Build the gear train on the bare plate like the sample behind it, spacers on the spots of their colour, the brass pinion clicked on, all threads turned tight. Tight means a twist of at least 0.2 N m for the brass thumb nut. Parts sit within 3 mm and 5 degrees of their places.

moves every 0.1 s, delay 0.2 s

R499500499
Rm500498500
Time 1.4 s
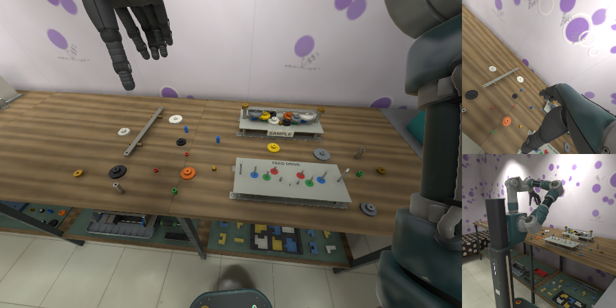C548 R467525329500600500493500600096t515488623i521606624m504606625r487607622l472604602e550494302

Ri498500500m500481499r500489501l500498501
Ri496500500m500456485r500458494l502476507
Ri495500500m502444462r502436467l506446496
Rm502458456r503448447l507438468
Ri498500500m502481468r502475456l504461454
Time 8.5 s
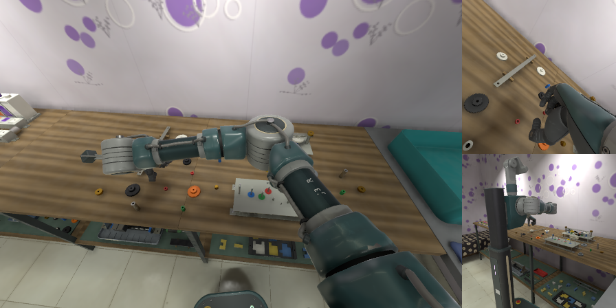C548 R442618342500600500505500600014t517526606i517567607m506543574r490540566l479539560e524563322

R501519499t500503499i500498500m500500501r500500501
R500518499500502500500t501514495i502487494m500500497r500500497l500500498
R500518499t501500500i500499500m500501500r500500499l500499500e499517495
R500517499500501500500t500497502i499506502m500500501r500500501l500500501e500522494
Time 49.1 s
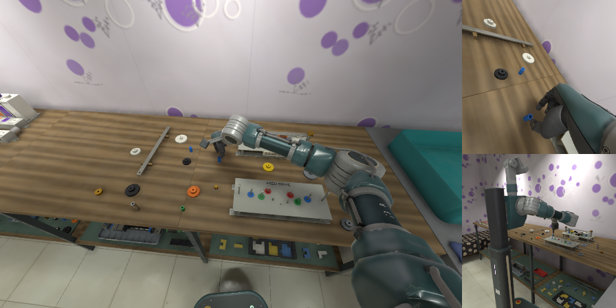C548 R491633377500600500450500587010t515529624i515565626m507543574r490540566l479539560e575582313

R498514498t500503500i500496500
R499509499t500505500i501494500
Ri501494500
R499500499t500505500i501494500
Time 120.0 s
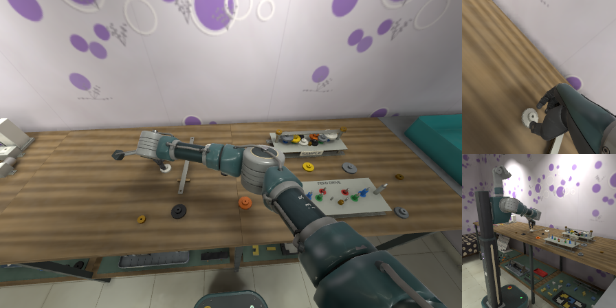C548 R434635365500600500467500595017t515524625i515569625m507544574r490540566l478539560e522580317

R500500499
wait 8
R500505499
R500510500
R500512500
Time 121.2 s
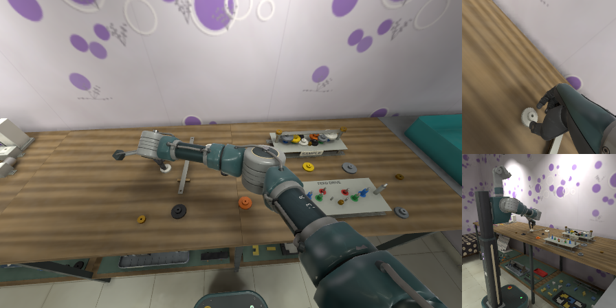C548 R435635366500600500467500595017t515524625i515569625m507544574r490540566l478539560e523580317

R500510499t500505500i500498500
R500507499t500507500i500495500
R501504499
Rt500506500i500495500
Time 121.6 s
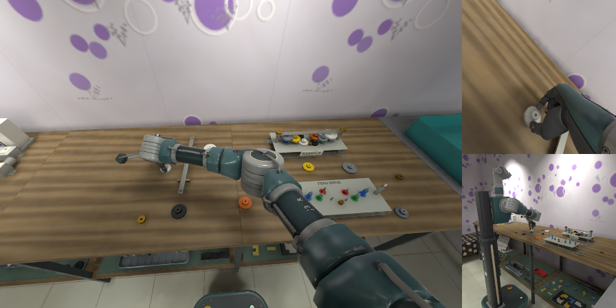C548 R435640366500600500467500595014t515526625i515568625m507544574r490540566l478539560e522582316

Rt501504499i501497499
Rt501508497i501493498m500500498r500500498l501501498
Rm500500497r500500497
Rl501500497
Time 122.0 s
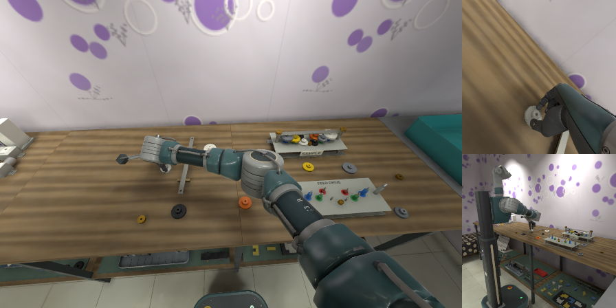C548 R435640366500600500467500595010t515530625i515566625m507544574r490540566l478539560e522583316

Rt501506499i501494499m500500497r500500497l500500497
Rt501507498i501493498m500500497r500500497
R500495499t501508498i501492498m500500497r500500497l500500498
R501487499t501510497i501491497m500500497r500500497l501501498
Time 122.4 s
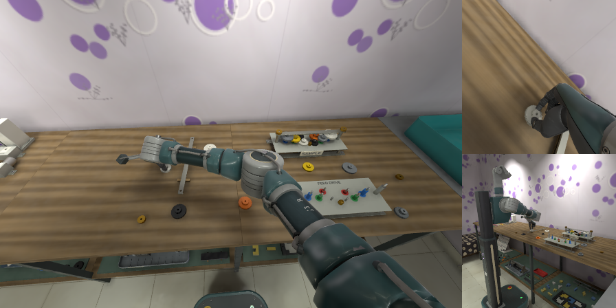C548 R435640366500600500467500595005t515533624i516563625m507544570r490540563l479539556e522583316

R511478496500501500500m500500497l501501498
R528475491500502500500i501492498m500500497r500501497l501501498
R544477487500504500500m500500497l500500498e547494511
R553482486500504500500e554496508
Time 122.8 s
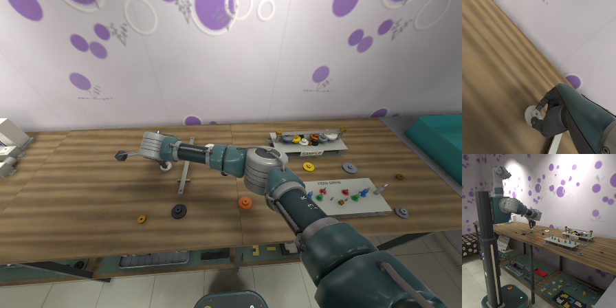C548 R438635365500600500468500595004t516534624i516562624m507544567r490540559l479540554e525581317

R557487485500505500500t500509498i501491498m500501498r500501498l500501498e555498504
R557490484500505499500e555499499
R557490483500505499500i502490497m500501499r500501499l500501499e554498496
R556489483499504499500e553496493
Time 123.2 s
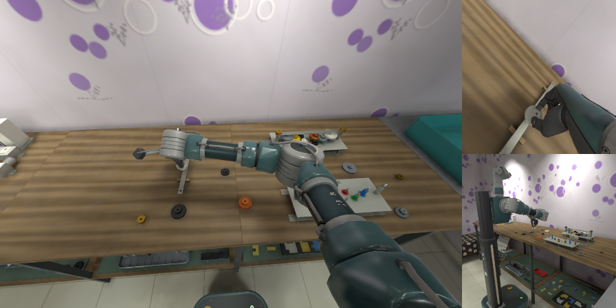C548 R461627359500600501475499597004t515534624i515563625m507545563r490541557l479541551e550580320

R556490484499504500500r499502499e553497489
R556490484500504500500e552494486
R556491483500505499500
R556490484499505499500
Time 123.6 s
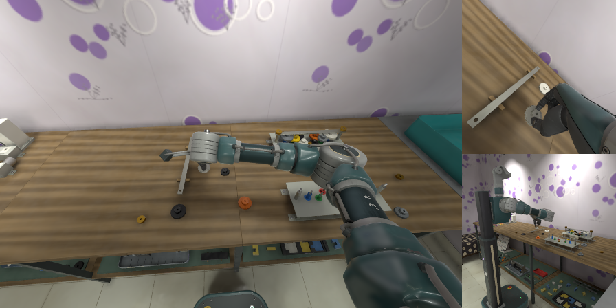C548 R484623352499600501481499598005t515534624i516562625m507545563r490543556l478542551e572578316

R556490484499505499500
R556489484500504499500
R556489483500504499500e549485468
R555490484500504500500e549483463
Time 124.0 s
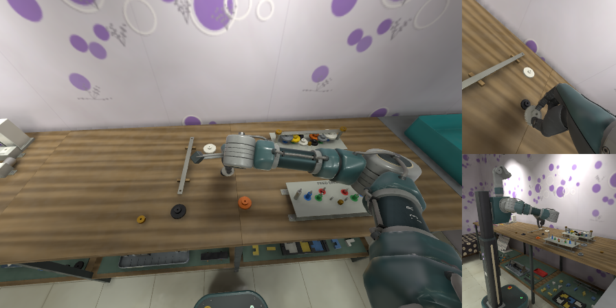C548 R504620347500600500487500599005t515534624i516562625m507545563r490543556l478542551e587576309

R555490484500505500500e546482459
R555490484499505500500
R555489484499505499500t502510497i501491497
R555490484500504499500
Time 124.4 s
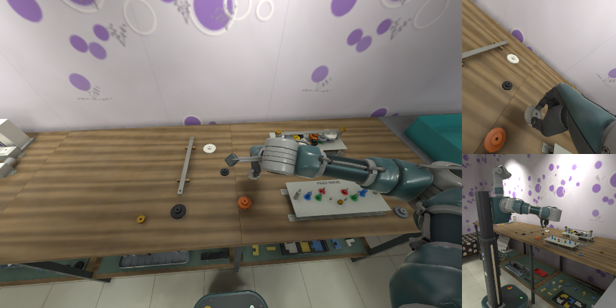C548 R526616341500600501493499600005t515534624i516562625m507545563r490543556l478542551e606570295

R555490484500504500500
R555489484500504500500
R555489484500505500500
R555489484500505499500
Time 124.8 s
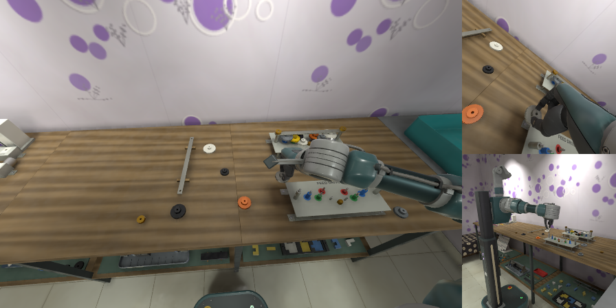C548 R549612335500600500499500600005t516534624i516562625m507545563r490543556l478542551e621562273

R556490484500505499500
R556490484500505500500
R553496485500505500500e500479444
R547505487500504500500
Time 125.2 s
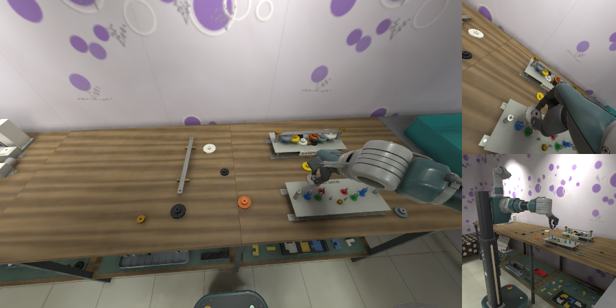C548 R575607328500600500507500600005t516534624i516562625m507545563r490543556l478542551e629548242

R533519491
R517533495
R504538499
R498532500
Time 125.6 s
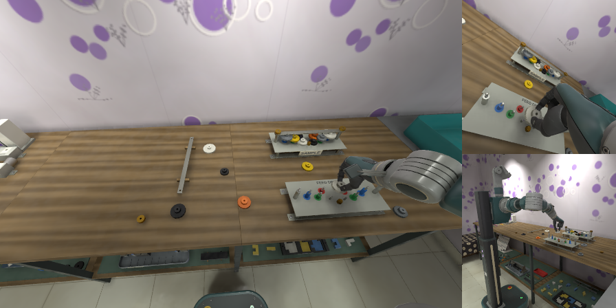C548 R589612325500600500510500599005t516534624i516562625m507545563r490543556l478542551e628544231

R498520500
hold
R499501499
hold
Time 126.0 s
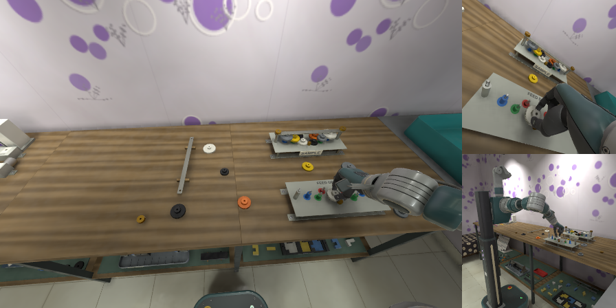C548 R589623324500600500510500599005t516534624i516562625m507545563r490543556l478542551e628545234

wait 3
R498499499
hold
R498499500
hold
Rt500510497
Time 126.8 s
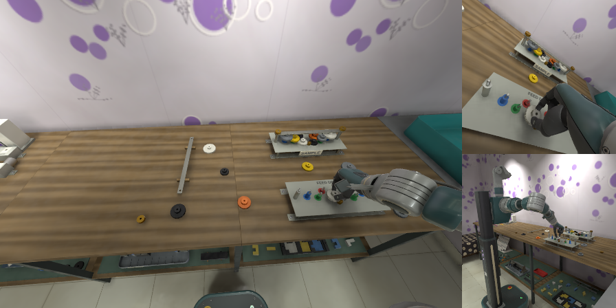C548 R589623324500600500510500599005t516534624i516562625m507545563r490543556l478542551e628545234

hold
hold
hold
hold
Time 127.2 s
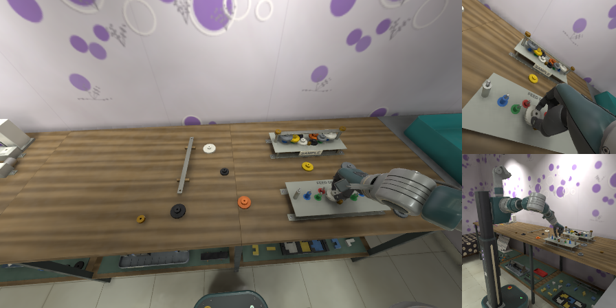C548 R589623325500600500510500599005t515534624i516562625m507545563r490543556l478542551e628545234

hold
R499502498
R499505498499501501500
R499507498
R499505499500500501500
